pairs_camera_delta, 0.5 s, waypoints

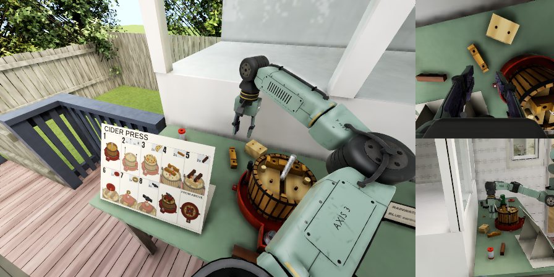R 146 -32 634, 0 77 64, 85 34 -41, 45. Base. Head 22 40. Camera 1351, 0 -77 -64

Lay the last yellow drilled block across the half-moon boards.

position x=-22 y=+49 z=+80 rotation rx=-0.1 ry=-23.6 rz=-19.7 | base forward=+0 left=+0 turn_left=+0.0 | head pan=-0.1 tilt=+0.0
